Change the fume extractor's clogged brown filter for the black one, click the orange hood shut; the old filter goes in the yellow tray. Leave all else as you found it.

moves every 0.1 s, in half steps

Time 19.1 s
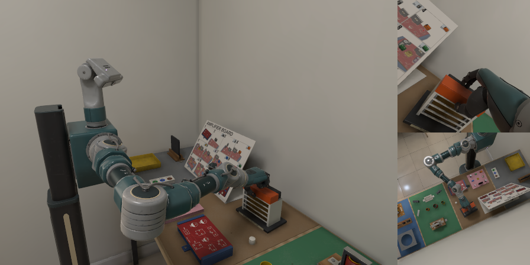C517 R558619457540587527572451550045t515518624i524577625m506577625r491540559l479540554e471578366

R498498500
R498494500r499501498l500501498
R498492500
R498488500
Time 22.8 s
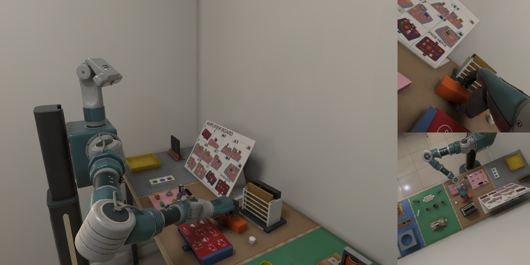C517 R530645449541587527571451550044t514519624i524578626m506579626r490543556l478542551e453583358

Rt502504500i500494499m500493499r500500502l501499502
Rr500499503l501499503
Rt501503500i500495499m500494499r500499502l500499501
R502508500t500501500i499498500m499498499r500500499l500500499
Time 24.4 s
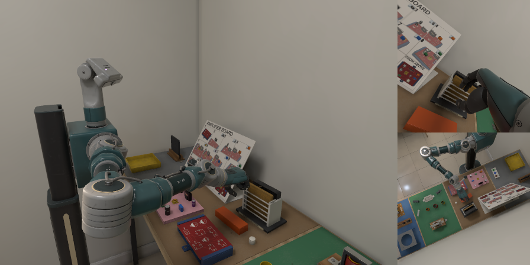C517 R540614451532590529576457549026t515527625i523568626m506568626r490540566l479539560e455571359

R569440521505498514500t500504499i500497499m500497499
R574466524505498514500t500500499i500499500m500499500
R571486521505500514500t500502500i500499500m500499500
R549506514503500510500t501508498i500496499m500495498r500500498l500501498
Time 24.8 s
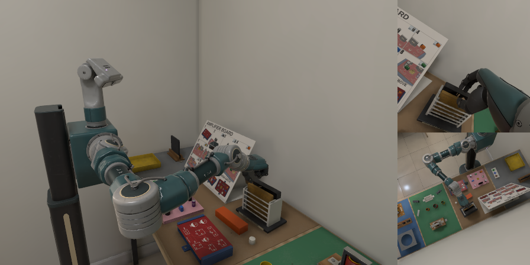C517 R555606455521592532580465548021t515530624i523565625m506565625r490540566l479539560e470576366

R525522508t502516496i499492498m499492497r500500497l501500497
R508522503t500497501i500502501m500501501r500500501l500500501
R500512502t499492502i500503501m500504502r500500502l500500502
Ri501503501
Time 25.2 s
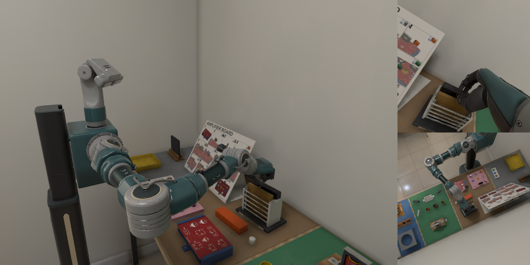C517 R558610456519593533581466548015t515533624i523564625m506563625r490540566l479539559e473578368

hold
hold
R496516502
R496532502
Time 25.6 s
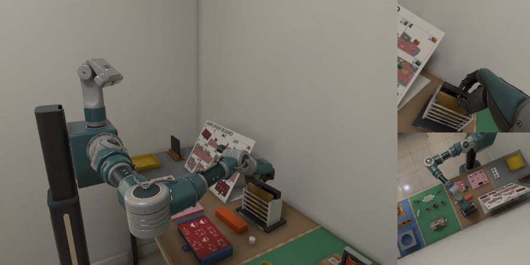C517 R558611456519593533581466548019t515530624i524564625m506564625r490540566l479539560e473578368

R498536502502500500500
R498528502t500502500i500497500m500497500
R500522502t500504500i500495500m500495500
R500520504t500504500i500495500m500495500
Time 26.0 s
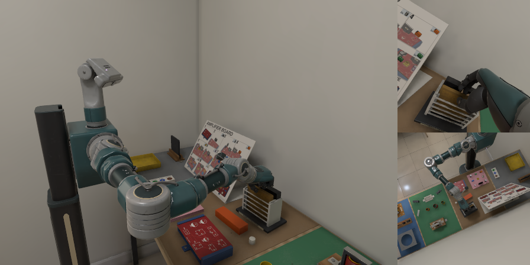C517 R559618456519592534581466548014t515532624i524561625m506561625r490540566l479539560e473578368

R498512504t500504500i500495500m500495500
R498502502t500503500i500495500m500495500
Rt500499500i500494500m500500499
Rt500503499i499498499m500498499
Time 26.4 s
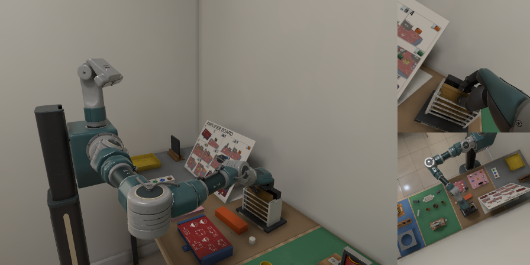C517 R559620457519592533581466548009t515533625i525557626m506557626r490540566l479539560e473578368

Rt501508497i498497498m500497498r500500498l500500498
Rt501512496i498496497m500495498r500500497l501500497
hold
Rt501510497i499495498r500500497l501501497
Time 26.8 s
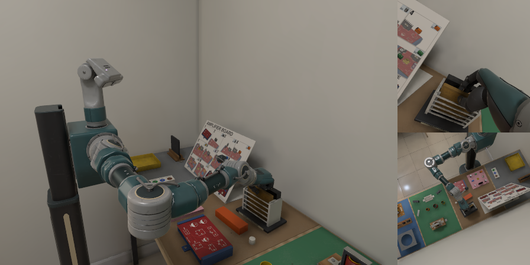C517 R559620457519592533581466548007t515535624i523557625m507557625r490540564l479539557e473578368

Rm499495498r500500497
Rr500500497l500500498
Rr500500497l500500498
hold
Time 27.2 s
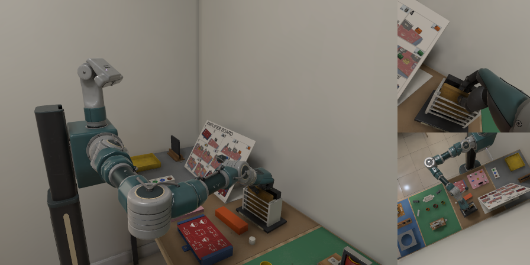C517 R559620457519592533581466548007t515535624i523557625m506557625r490540559l479540554e473578368

Rr500501497l500501498
R498498502
hold
Rr499501499l500501499
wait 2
R496484502r500501499l500500499
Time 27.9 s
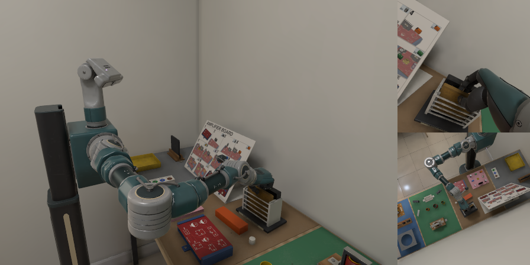C517 R559620457519592533581466548007t515535624i523557625m506557625r490542557l478542552e473578368

R496466502
R498444502498500502500
R498430502496498506500
R498418502493498508500
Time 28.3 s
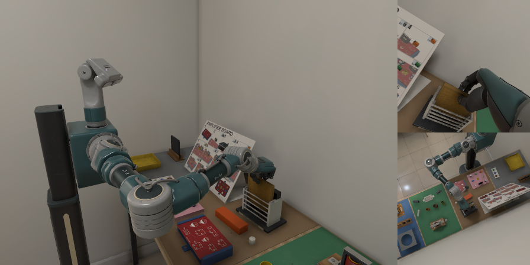C517 R559607457516594532581469549007t515535624i523557625m506557625r490543556l478542551e474578369

R498412502495498508500
R496410502498500504500
R492414501
R476432500498500500500
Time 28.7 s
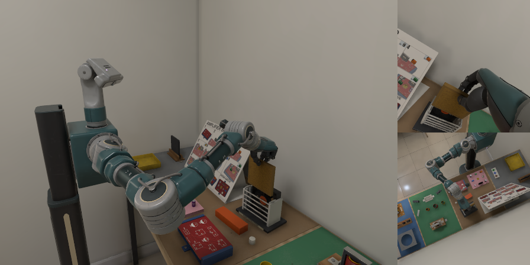C517 R558589457514594530582472550006t515535624i523557625m506556625r490543556l478542551e479578372

R460456499
R450478496
R450490496
R466498499
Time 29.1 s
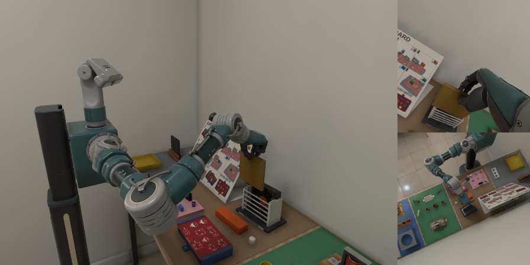C517 R549584456514595529582472550006t515535624i523557625m506556625r490543556l478542551e475576369

hold
R496500502
hold
hold
hold
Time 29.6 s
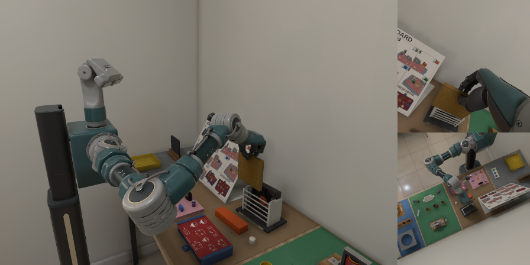C517 R548584456513595530582473550006t515535624i523557625m506556625r490543556l478542551e474576368

Rt500510497i500496499 B499501501
R498498502 B494506508
B484516520
B473526533
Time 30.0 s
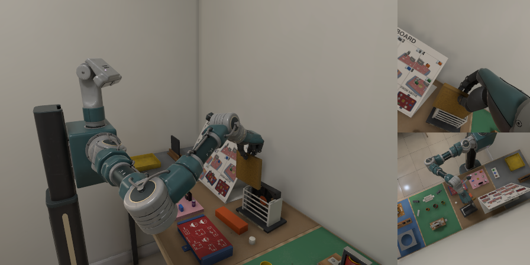C517 R545585461512595530581473552006t515535624i524556625m506556625r490543556l478542551e473576372

B464534543
B459538549
B460538549
B465534543
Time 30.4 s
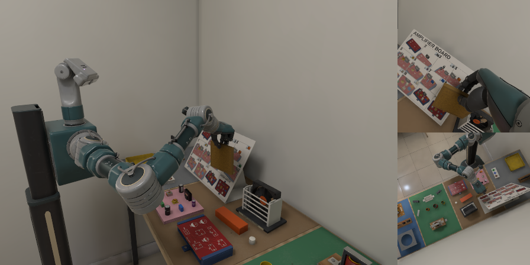C517 R521584487509595531572472563006t515535624i524556625m506556625r490543556l478542551e463576388

B473526533
B483515521
hold
hold
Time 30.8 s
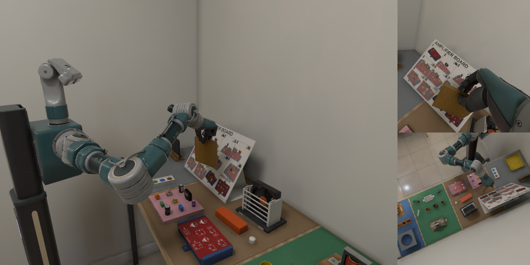C517 R508584499506595532568472568006t515535624i524556625m506556625r490543556l478542551e457576396

hold
hold
hold
hold
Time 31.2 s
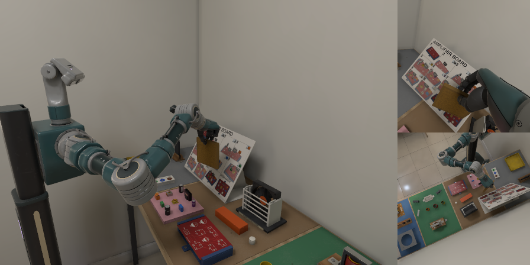C517 R510584498506595532568473568006t515535624i524556625m506556625r490543556l478542551e458576396

hold
hold
R478500520500502500500
R457502543500504498500
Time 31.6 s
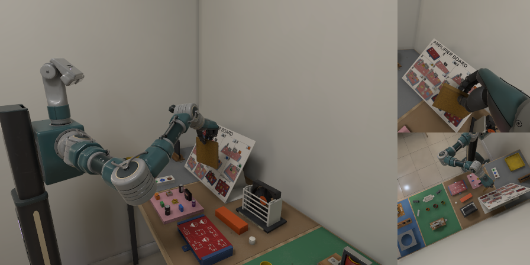C517 R508585500506595532569473567006t515535624i524556625m506556625r490543556l478542551e458576397

R439502562502508498500
R429502571502510498500
R424504577500508498500
R426506577500508498500
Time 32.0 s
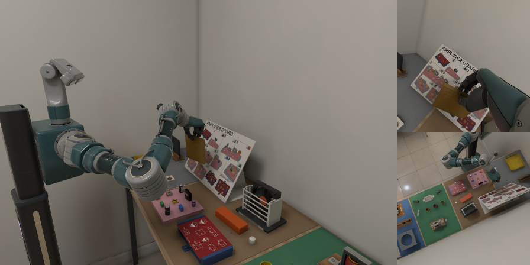C517 R494585514510594532572471563006t515535624i524556625m506556625r490543556l478542551e466579407

R426506577502508498500
R424508575502508498500e541508589
R424510575500510498500e541506601
R426514575500510498500e536510609
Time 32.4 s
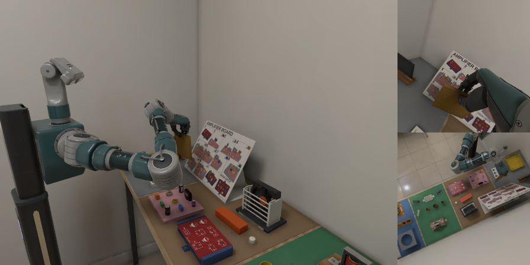C517 R479587531514594533576469557006t515535624i524556625m506556625r490543556l478542551e476582427

R426516577502508498500e528510614
R426516575502508498500e517506620
R426518575500510498500e509502625
R428522575500510498500
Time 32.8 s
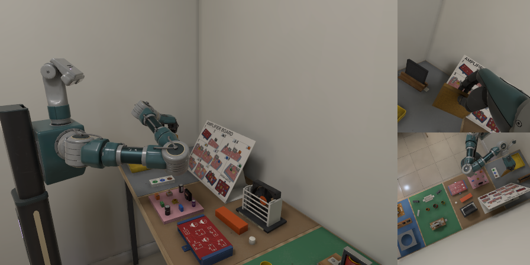C517 R463591547517593533579468551006t515535624i524556625m506556625r490543556l478542551e480583454

R428526575502508498500
R428526573502508498500
R429528571500508498500e472500610
R428530573500508498500e468474600
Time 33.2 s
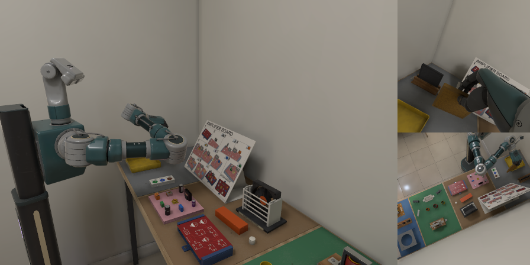C517 R448597563520593532582466546006t515535624i524556625m506556625r490543556l478542551e475584481

R428532573502508498500e463450593
R431532571502510498500e455438589
R433532569500510498500e447438586
R437528563500508498500e442442578
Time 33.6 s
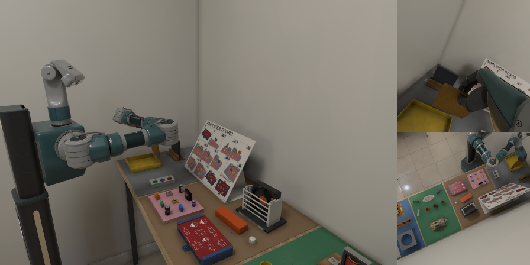C517 R433604579524592531585464540006t515535624i524556625m506556625r490543556l478542551e465572501

R452520549502504498500e452456557
R470514530502504500500e465470536
R485506515500502500500e481484519
Re494494506
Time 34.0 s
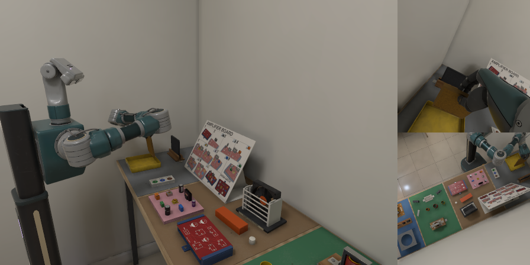C517 R426608587526591531585463537006t515535624i524556625m506556625r490543556l478542551e457565510

R496500500
hold
hold
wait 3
R500500498
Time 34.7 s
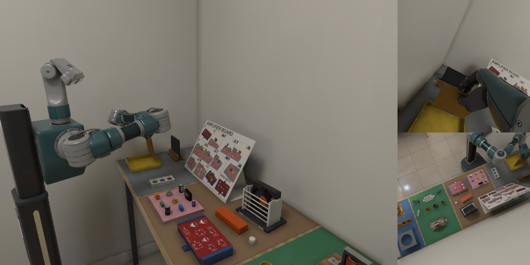C517 R426608587526591531585463537006t515535624i524556625m506556625r490543556l478542551e457565511

hold
R498500498
hold
hold
